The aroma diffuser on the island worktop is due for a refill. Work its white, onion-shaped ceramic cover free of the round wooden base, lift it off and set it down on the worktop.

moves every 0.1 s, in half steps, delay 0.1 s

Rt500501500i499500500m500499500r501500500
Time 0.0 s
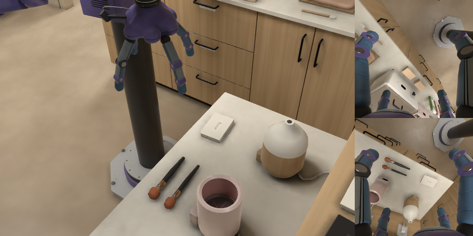C544 R476645450500600500581500559195t500390679i609500679m500609679r391500679 L584648639500600500454500411196t500610679i610500679m500390679r390500679

R509502496501498496500t500512500i488500500m500488500r512500500
R522506489504496491500
R547514474511490477500t500510499i490500499m500490499r510500499
R576522457516484463500t500506499i490500499m500490499r510500499
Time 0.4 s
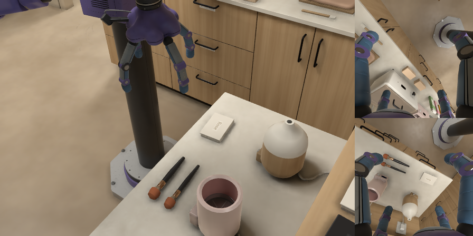C544 R479646449505600502579495561176t500402679i598500679m500598679r402500679 L584648639500600500454500411196t500610679i610500679m500390679r390500679

R593528449518482455500t500505500i489500500m500489500r511500500
R593530451517484453500t500505500i488500500m500488500r512500500
R589528458516486455500t500507500i487500500m500487500r513500500
R577528461513490458500t500508500i488500500m500488500r512500500
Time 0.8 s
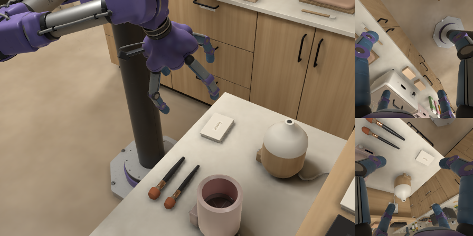C544 R498652440534592518564463567155t500409679i584500679m500584679r416500679 L584648639500600500454500411196t500610679i610500679m500390679r390500679

R570524467509494459500t500509500i488500500m500488500r512500500
R572524466510496456500t500509500i488500500m500488500r512500500
R579528462511496450500t500509500i488500500m500488500r512500500
R582534464512496446500t500509500i488500500m500488500r512500500
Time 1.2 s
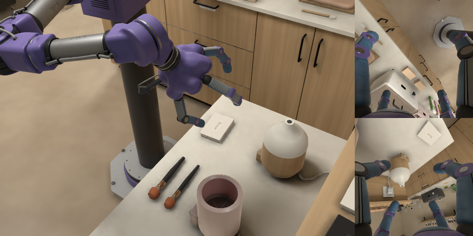C544 R514657433558576528546441566128t500421679i569500679m500569679r431500679 L584648639500600500454500411196t500610679i610500679m500390679r390500679

R576534467509500444500t500509500i488500500m500488500r512500500
R572532473509504442500t500511500i488500500m500488500r512500500
R564532476509510444500t500512500i488500500m500488500r512500500
R556528484507516445500t500512500i488500500m500488500r512500500
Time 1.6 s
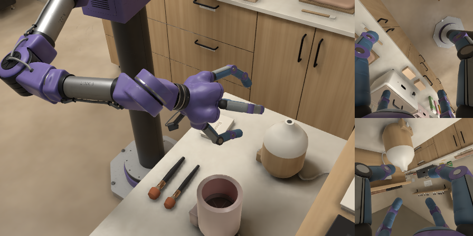C544 R530663427583546533518423561101t500434679i554500679m500554679r446500679 L584648638500600500454500411196t500610679i610500679m500390679r390500679

R549526488506520447500t500512500i494500500m500494500r506500500
R542524494504526450500t500512500i495500500m500495500r505500500
R537520499505534453500t500512500i496500500m500496500r504500500
R530512505507540461500t500501499i497500499m500497499r503500499
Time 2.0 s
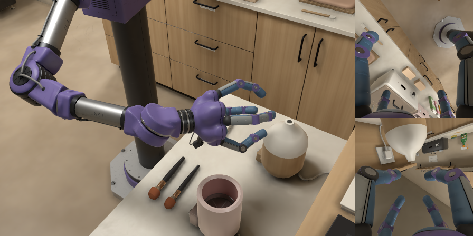C544 R541667425597511521497418557075t500450679i545500679m500545679r455500679 L584648638500600500454500411196t500610679i610500679m500390679r390500679

R525506510507546468500t500506498i487500496m500487496r513500496
R520500516507548478500t500502500i499500500m500499500r501500500
R517496521510548489500t500508499i492500498m500492498r508500498
R511492520510544500500t500498501i505500502m500505502r495500502
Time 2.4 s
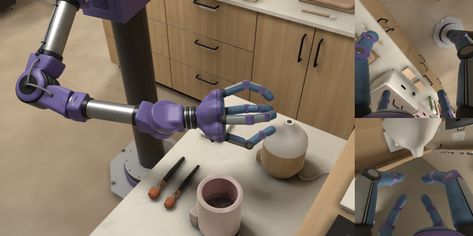C544 R546667426599490489498416554063t500456678i538500677m500538677r462500677 L584648638500600500454500411196t500610679i610500679m500390679r390500679

R507492519510540506500t500501500i499500500m500499500r501500500
R507492519510534514500t500500501i506500502m500506502r494500502
R509492519511530522500
R510492516511524528500
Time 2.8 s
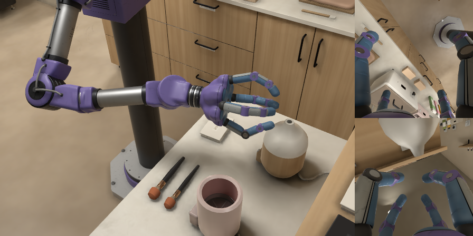C544 R547665429593498462517413546063t500457678i540500678m500540678r460500678 L584648638500600500454500411196t500610679i610500679m500390679r390500679

R513494513510516535500
R517496512512510540500
R519498510511502545500
R521500509509496545500
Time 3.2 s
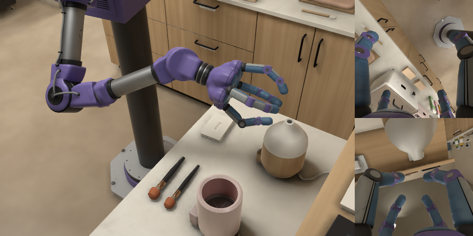C544 R550665431585524454543418537065t500457679i543500679m500543679r457500679 L584648638500600500454500411196t500610679i610500679m500390679r390500679

R522504505509490547500
R521504503510486549500
R520506499508482551500
R518506500508480550500
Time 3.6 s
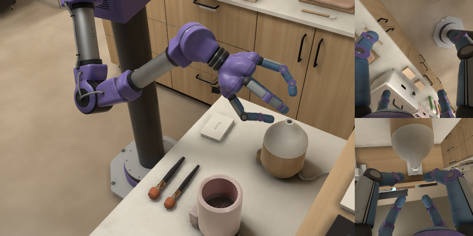C544 R554667433575554463566434537065t500458679i543500679m500543679r457500679 L584648638500600500454500411196t500610679i610500679m500390679r390500679

R518506500508478550500
R516508498508476550500
R516508496508474550500
R514508497508472550500
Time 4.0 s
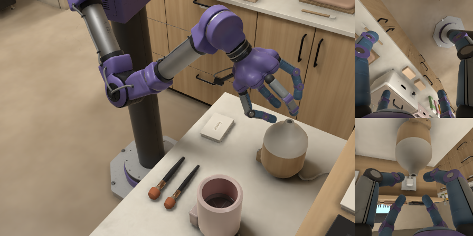C544 R557669433557579478577457548065t500457679i543500679m500543679r457500679 L584648639500600500454501411196t500610679i610500679m500390679r390500679

R512508497505472548500
R512508497504474542500
R508508498503482530500
R504504499502490516500
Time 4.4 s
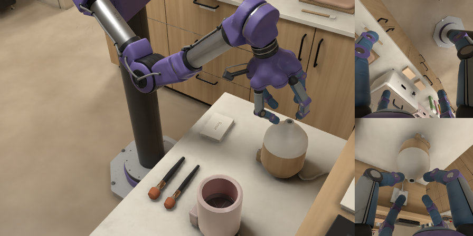C544 R559671433533594491575479562065t500457679i543500679m500543679r457500679 L584648639500600500454500411196t500610679i610500679m500390679r390500679

R500502498499498506500
R500502500
hold
hold
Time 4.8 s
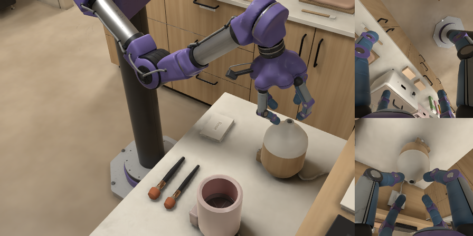C544 R559672433529595492575483564065t500457679i543500679m500543679r457500679 L584648639500600500454500411196t500610679i610500679m500390679r390500679

R505502495503500505500t500504500i495500500m500495500r505500500
R510508491506500509500
R514522490507500511500t500504500i495500500m500495500r505500500
R512536489507500511500i497500499m500497499r503500499
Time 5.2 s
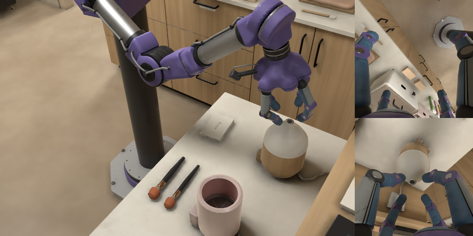C544 R560673432525597495575484564058t500461679i539500679m500539679r461500679 L584648638500600500454500411196t500610679i610500679m500390679r390500679

R508538492t500508497i488500495m500488495r512500495
R505534497502500501500t500502499i496500498m500495498r505500498
R502526500t500506498i490500497m500490497r510500497
R500518500t500499501i502500501m500502501r498500501
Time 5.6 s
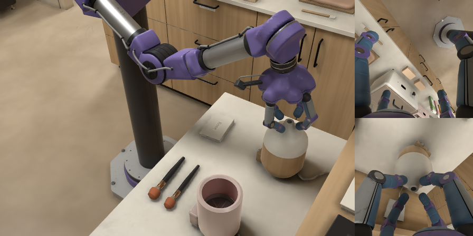C544 R562681431521598498576485563045t500466677i531500676m500531676r469500676 L584648638500600500454500411196t500610679i610500679m500390679r390500679

R500510500t500504499i495500499m500496499r504500499
Rt500496502i507500503m500507503r493500503
R500500500
hold
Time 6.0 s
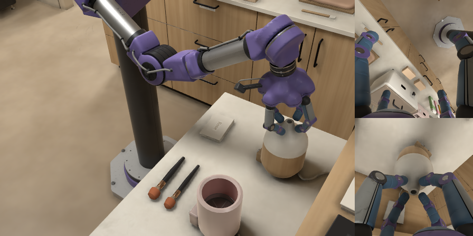C544 R562682431521598498576485563045t500466678i531500677m500531677r469500677 L584648639500600500454500411196t500610679i610500679m500390679r390500679

Rm500503501r497500501
Rt500504500i496500500m500496500r504500500
Rm500496500r504500500
Rt500505500i496500500m500496500r505500500
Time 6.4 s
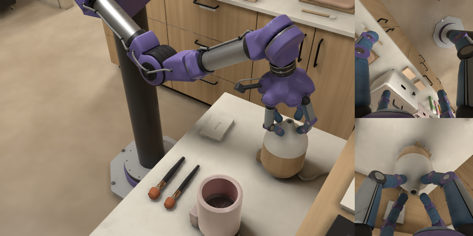C544 R562682431521598498576485563047t500466679i533500679m500533679r467500679 L584648638500600500454500411196t500610679i610500679m500390679r390500679

Rt500504500i496500500m500496500r504500500
Rt500504500i496500500m500496500r504500500
Rt500504500i496500500m500495500r505500500
Rt500504500i496500500m500495500r505500500
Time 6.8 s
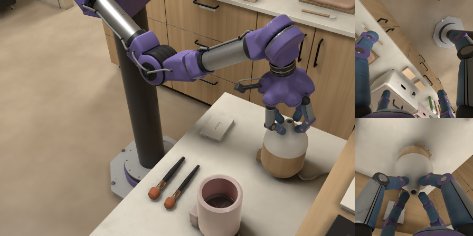C544 R562682431521598498576485563037t500472679i528500679m500528679r472500679 L584648638500600500454500411196t500610679i610500679m500390679r390500679

Rt500504500i496500500m500495500r505500500
Rt500505500i496500500m500495500r505500500
Rt500499500i495500500m500495500r505500500
Rt500503498i496500498m500496498r504500498
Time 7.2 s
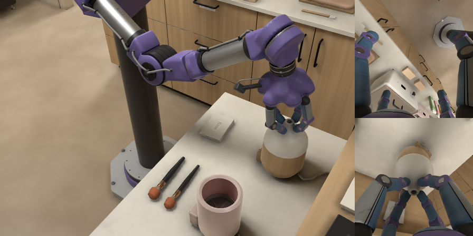C544 R562682431521598498576485563029t500475680i525500679m500524679r476500679 L584648638500600500454500411196t500610679i610500679m500390679r390500679

Rt500509496i489500494m500489494r511500494
Rt500514493i482500490m500483490r518500489
Rt500515493i480500489m500481489r520500489
Rt500514493
R500496502500500500500
R500494502r519499489
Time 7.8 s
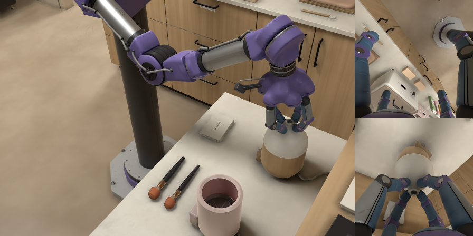C544 R562683431521598498576485563026t500476678i523500678m500522678r478500678 L584648638500600500454500411196t500610679i610500679m500390679r390500679

R502492500500500500500
R502488500
R500490500
R498492500
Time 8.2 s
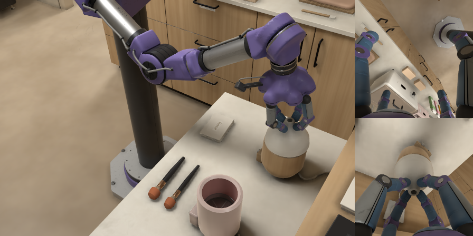C544 R562681431521598498576485563025t500476679i523500678m500522678r478500678 L584648639500600500454500411196t500610679i610500679m500390679r390500679

hold
hold
hold
R496490499497500497500
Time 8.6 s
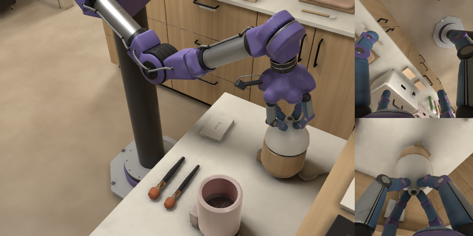C544 R562680431521598498576485563025t500476679i523500678m500522678r478500678 L584648638500600500454500411196t500610679i610500679m500390679r390500679

R488478501494500493500
R457470500491500488500
R426468499488500484500
R403478501488500486500
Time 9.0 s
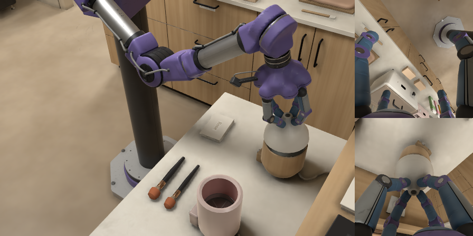C544 R558676431526596494575484564025t500476679i523500678m500522678r478500678 L584648639500600500454500411196t500610679i610500679m500390679r390500679

R400492502493500489500
R399506500497500495500
R401520499
R416542500503500505500
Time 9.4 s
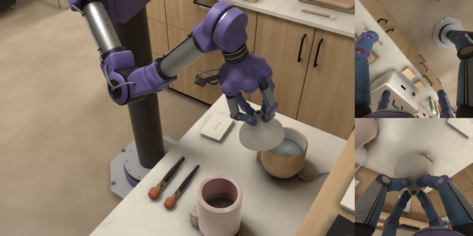C544 R538674431534593486574482565025t500476679i523500678m500522678r478500678 L584648638500600499454500411196t500610679i610500679m500390679r390500679

R434564499509500510500
R460584497512498516500
R483594496514498517500r518498489
R498592499512500516500
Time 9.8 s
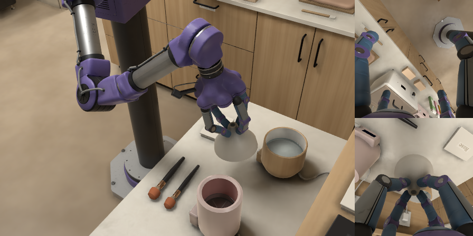C544 R524686431528595490575484564025t500476679i523500678m500522678r478500678 L584648638500600500454500411196t500610679i610500679m500390679r390500679

R500580500510500514500
R500562500506500509500
R500546498503500505500
R500532500
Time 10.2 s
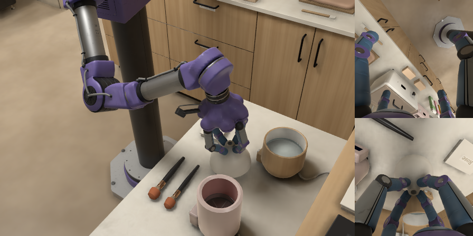C544 R523703431519598498576487563025t500476679i523500678m500521678r478500678 L584648638500600500454500411196t500610679i610500679m500390679r390500679

R500522500
R500514500t500514492m500483490r518498490
R498510500
hold
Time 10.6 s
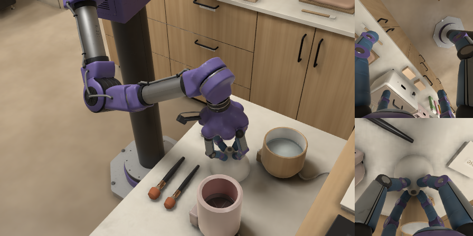C544 R523709431518598498576487563025t500476679i523500678m500521678r478500678 L584648638500600500454500411196t500610679i610500679m500390679r390500679

hold
R500502500
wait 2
R500500500t500507497i490500495m501491496r509499496
R500498500t500500501i499500500m500499500r501500500
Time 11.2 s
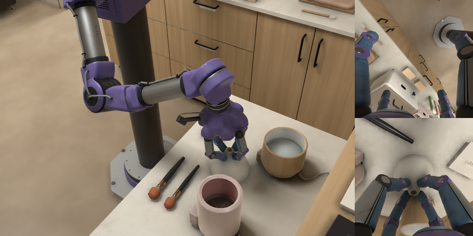C544 R523709431518598498576487563026t500477678i523500678m500522678r478500678 L584648638500600500454500411196t500610679i610500679m500390679r390500679

Rt500498500i502500500m500502500r498500500
R500496500t500496499i504500499m500504499r496500499
R500488500t500490499i511500499m500511499r489500499
R498474500t500478500i523500500m500524500r476500500
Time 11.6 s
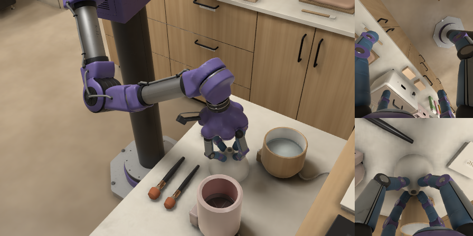C544 R523708431518598498576487563033t500473678i526500678m500525678r474500678 L584648638500600500454500411196t500610679i610500679m500390679r390500679

R493452506498500499500t500480500i522500501m500523501r478500501
R488434509497500495500t500487500m500515501
R481426515496500493500
R473426517494500493500
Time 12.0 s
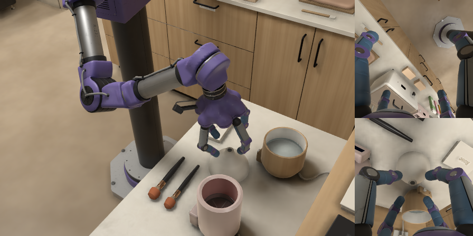C544 R521697433521598496576486563078t500451678i549500679m500548678r452500678 L584648639500600500454500411196t500610679i610500679m500390679r390500679

R470428520494500491500
R470432522493500489500
R476450518496500491500
R484470512
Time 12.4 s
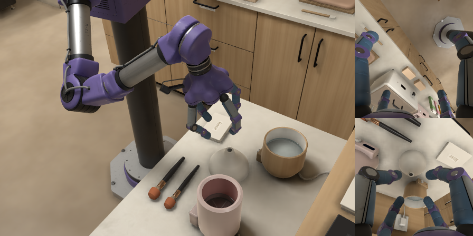C544 R516683437527596490575485564079t500450678i550500679m500549678r451500679 L584648638500600500454500411196t500610679i610500679m500390679r390500679

R493486506
hold
R500500500500500500500
hold
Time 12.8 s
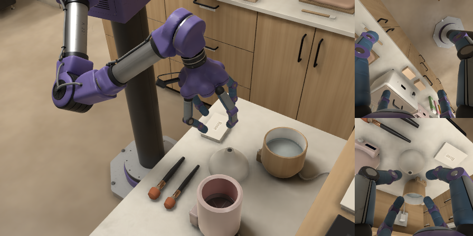C544 R514680438528595490575484564079t500450678i550500679m500549678r451500679 L584648639500600500454500411196t500610679i610500679m500390679r390500679

hold
hold
hold
hold
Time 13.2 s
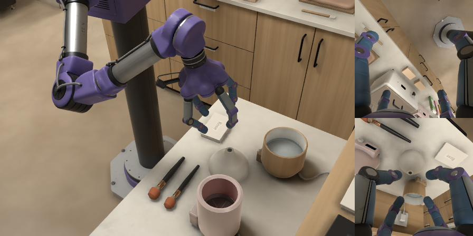C544 R514680438528595490575484564079t500450678i550500679m500549678r451500679 L584648638500600500454500411196t500610679i610500679m500390679r390500679

hold
hold
hold
hold
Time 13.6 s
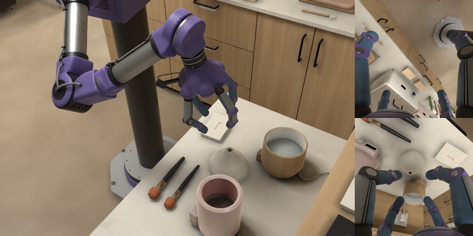C544 R514680438528595490575484564079t500450678i550500679m500549678r451500679 L584648638500600500454500411196t500610679i610500679m500390679r390500679

done
